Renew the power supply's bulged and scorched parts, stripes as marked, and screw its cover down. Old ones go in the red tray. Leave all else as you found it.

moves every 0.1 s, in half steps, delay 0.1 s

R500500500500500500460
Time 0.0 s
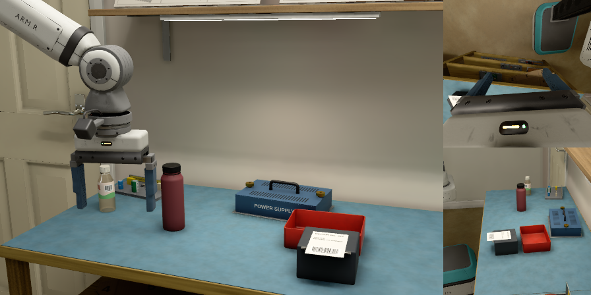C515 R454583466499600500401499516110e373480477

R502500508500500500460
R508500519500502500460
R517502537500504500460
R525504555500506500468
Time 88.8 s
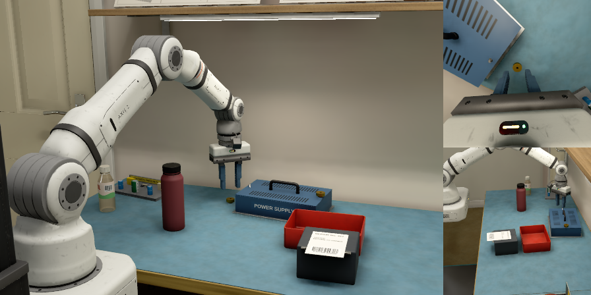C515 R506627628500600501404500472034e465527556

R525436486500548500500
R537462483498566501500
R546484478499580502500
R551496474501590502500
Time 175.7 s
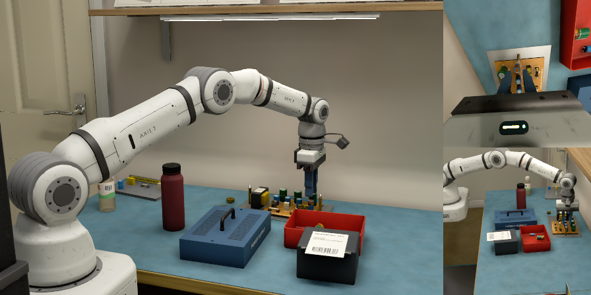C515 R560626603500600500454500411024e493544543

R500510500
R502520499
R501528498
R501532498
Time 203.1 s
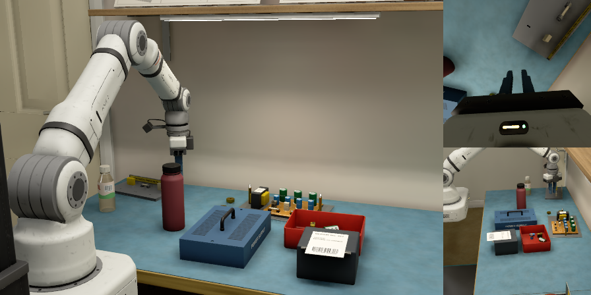C515 R465623638500600499497501600018e445518558

R407500574502540499500
R406500575501538502500
R407500574501538502500
R413500570500538500500
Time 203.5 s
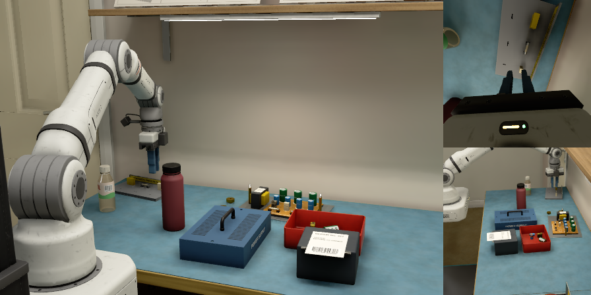C515 R445623654500600499527501596018e435529567

R421500564502534499500
R436504551502528501500
R453510537501520502500
R473518523501512502500
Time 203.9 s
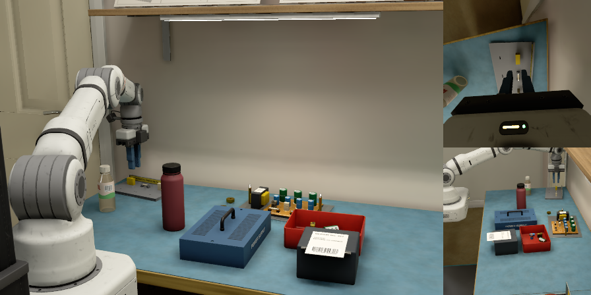C515 R429624667500600500549500587018e427546575

R488524510
R499514502
hold
hold
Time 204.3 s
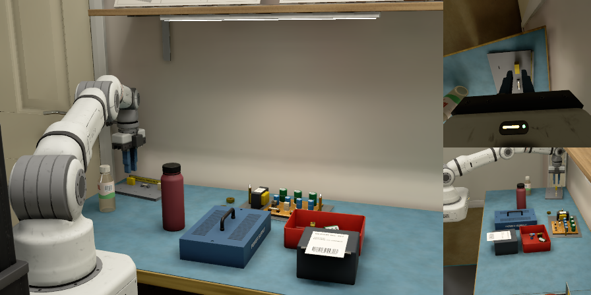C515 R427627669500600500552500585018e425554577

hold
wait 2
R500510500
R498520501499502498500
R498528501
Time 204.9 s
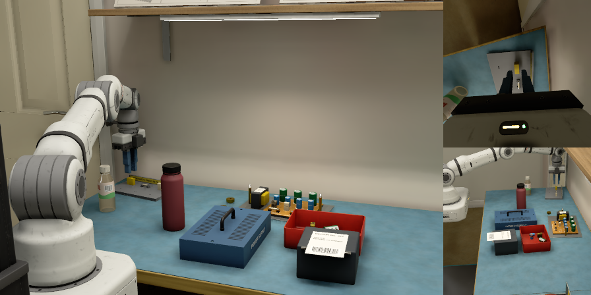C515 R427628669499600500552500586018e425554577

R498530501
R500528500
R500522500
R500510500
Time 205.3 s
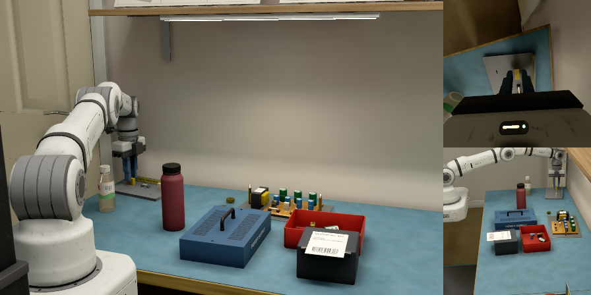C515 R427634669500600499553500585018e425558578

hold
R500500500500500500482
hold
hold
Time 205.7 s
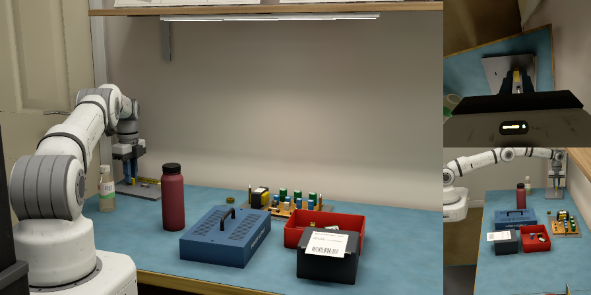C515 R427636669500600500553500585016e425559578

hold
hold
hold
R499486498
R499470498
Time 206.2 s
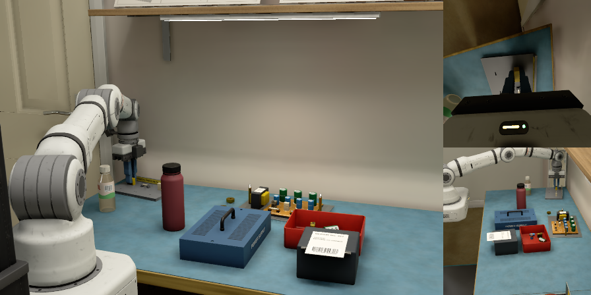C515 R427636669500600499553500585010e425559578

R505448496500498500500
R512436492500492500500
R526440484500480500500
R544454474500468500500
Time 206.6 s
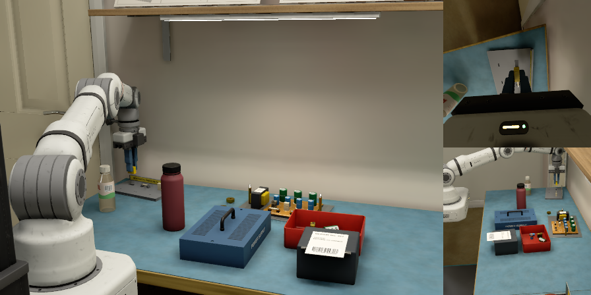C515 R428624668500600500548500587010e425552577

R566476463500454500500
R582490454500440500500
R595498446500432500500
R600498443499428498500
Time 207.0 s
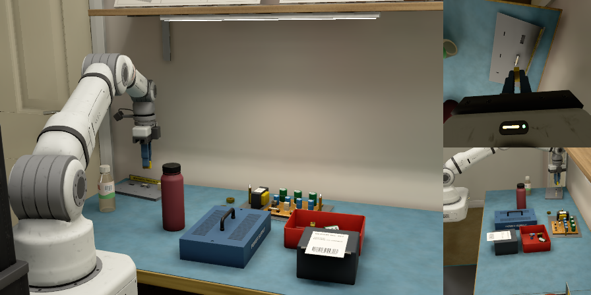C515 R444620660500600500512500599010e432537571

R604500442499426498500
R604500442498424499500
R604500443498424499500
R602498444499424498500
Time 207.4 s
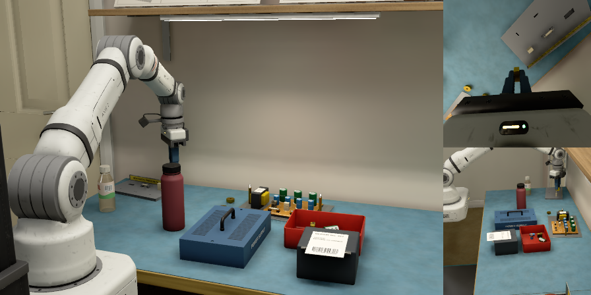C515 R466620647500600500457500590010e443527564

R602498442500424500500
R603498440499424498500
R604500442499426498500
R604500442498426499500
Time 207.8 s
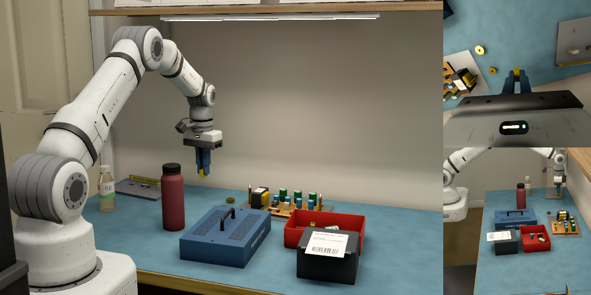C515 R489620634500600500415500553010e454522557

R604500443498424499500
R602498442499424498500
R602498442500424500500
R604498442500424500500
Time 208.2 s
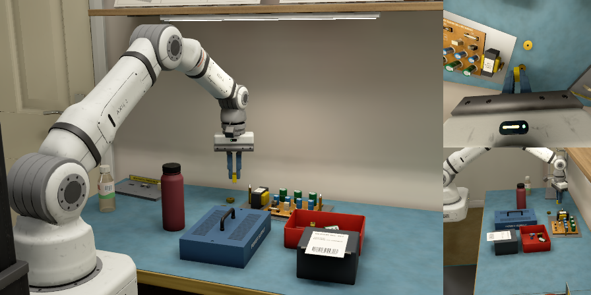C515 R511620622500600500400500499010e465521551

R604500442499424498500
R602500442499426498500
R600500443499428498500
R596500446499430498500
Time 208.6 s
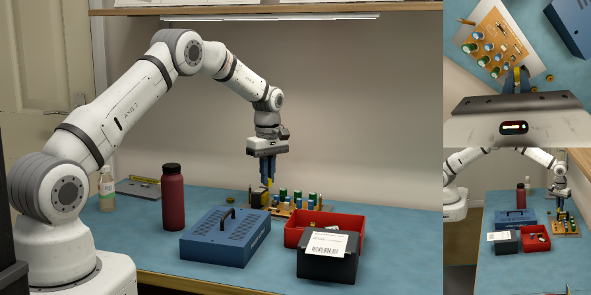C515 R534620609500600500416500446010e477523545

R582498454499438498500
R568500463499448498500
R550508472499462498500
R534520481500476500500
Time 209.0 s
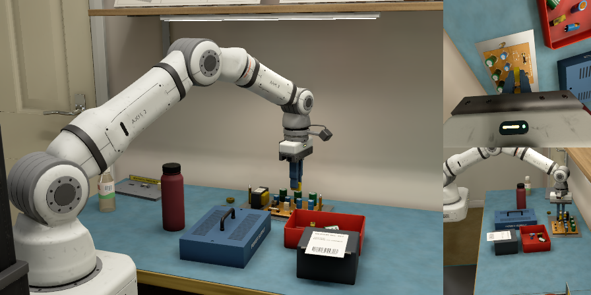C515 R551620599500600500447500415010e486528540

R516538491500488500500
R505552496
R500548500
R500534500
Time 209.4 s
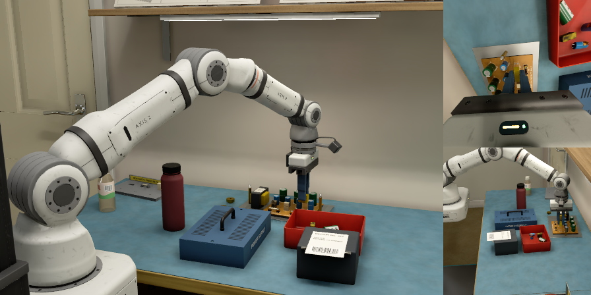C515 R554629598500600500454500411010e490533540

R500514500
hold
hold
R500500500
R500502500
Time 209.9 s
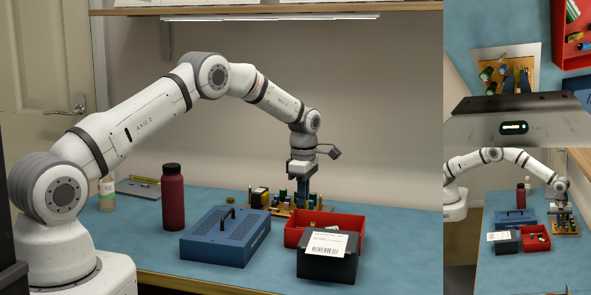C515 R554632598500600500454500411010e491535541

R500506500
R498512501
R500512500
R500510500
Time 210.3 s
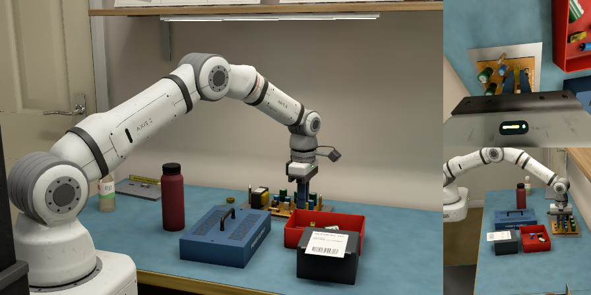C515 R554634598500600500454500411010e491536541

R500508500
R500508500
hold
hold
R500512500
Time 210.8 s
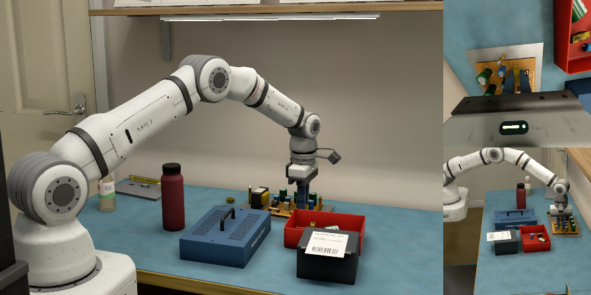C515 R554635598500600500454500411010e491537541

R500518500
R500524500
R500528500
R500528500
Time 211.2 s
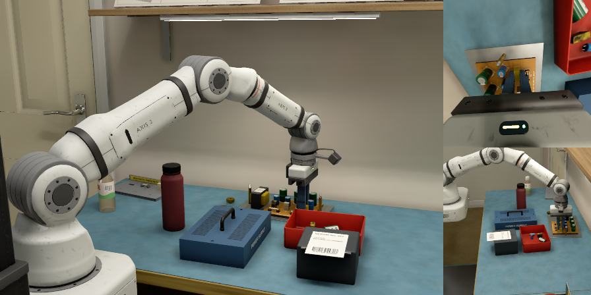C515 R554635598500600500454500411010e491538541

hold
R500522500
R500516500
R500510500
R500504500
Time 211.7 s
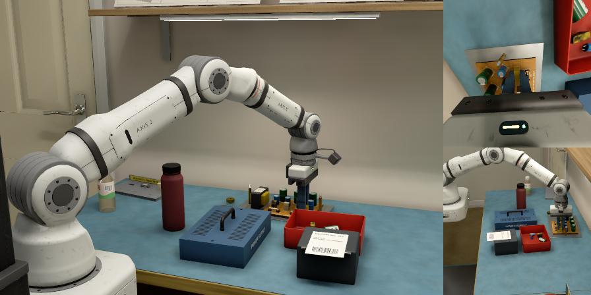C515 R554635598500600500454500411010e491538541

hold
hold
R500504500500498500510
R500504500500498500508
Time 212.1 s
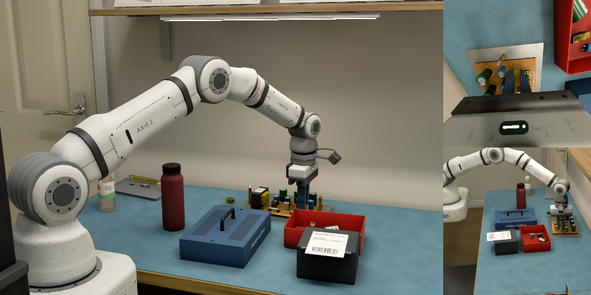C515 R554635598500600500454500411010e491538541

hold
hold
R497502497500500500500
hold
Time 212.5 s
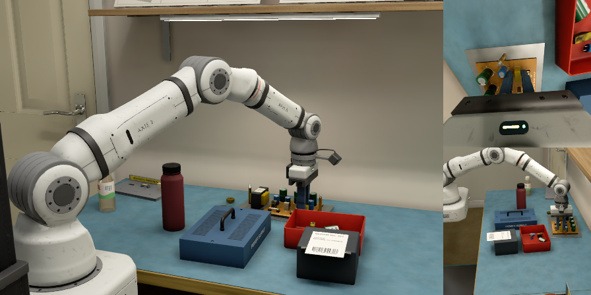C515 R554636598500600500454500411018e491538541

R497492497
R497480497
R496460499500500500497
R490446503
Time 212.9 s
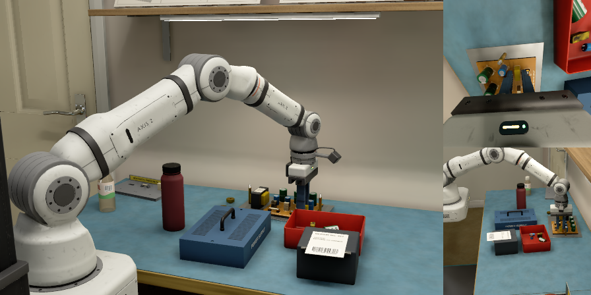C515 R554633598500600500454500411018e491536541

R472456513
R447474526
R433490535
R431498535
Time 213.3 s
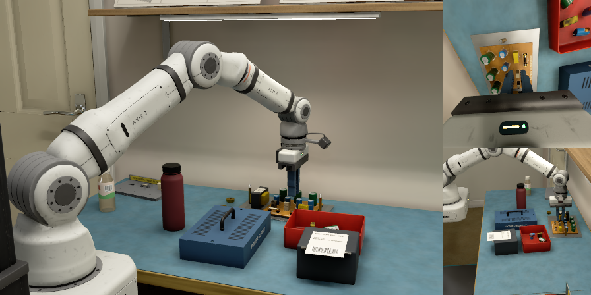C515 R546625602500600500454500411015e486530541

R444502528
R463508517
R484508509
hold
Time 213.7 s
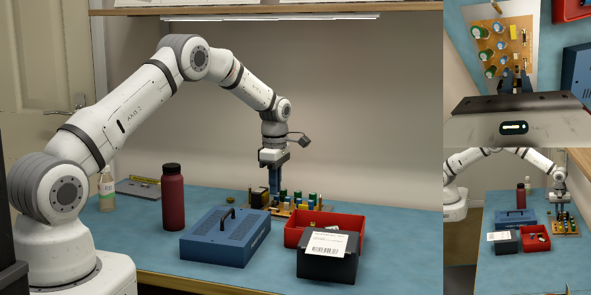C515 R536626607500600500454500411015e480526544

R498500499
hold
R500500500
R500504500
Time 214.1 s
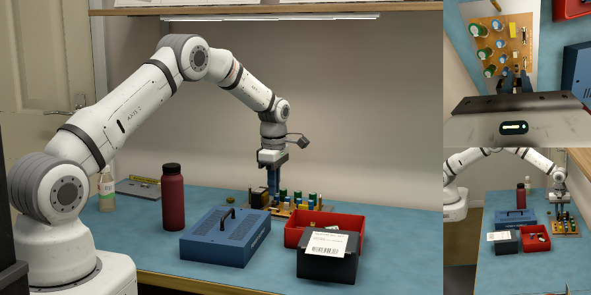C515 R535627607500600500454500411015e480526544

R500514500
R499524498
R499532498
R499530498
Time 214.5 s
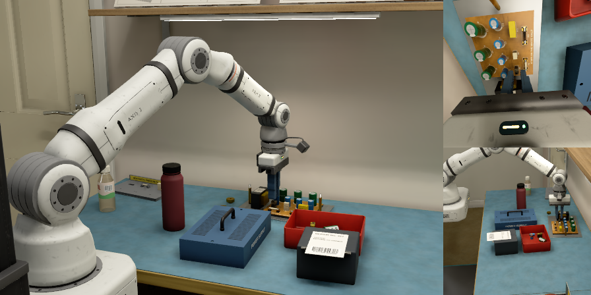C515 R535630607500600500454500411015e480527545

R500524500
R500516500
hold
hold
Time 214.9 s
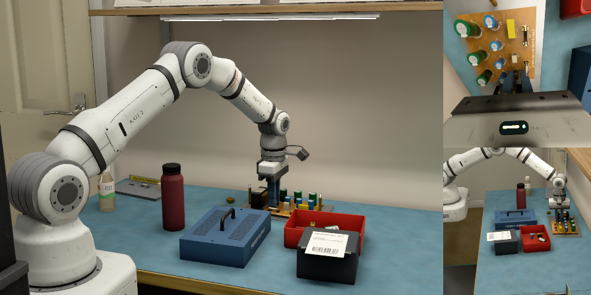C515 R535635607500600500454500411015e481530546

R500498500500500500485
hold
hold
hold
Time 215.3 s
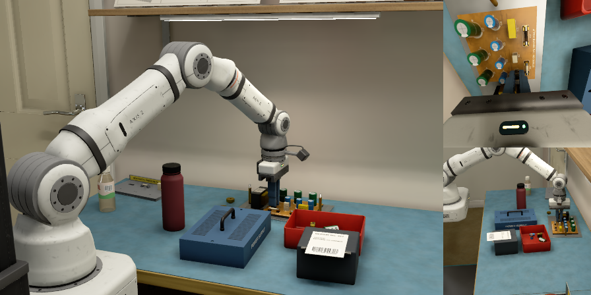C515 R535635607500600500454500411008e481530546

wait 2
R499496498
R499490498
R499486498
R499484498
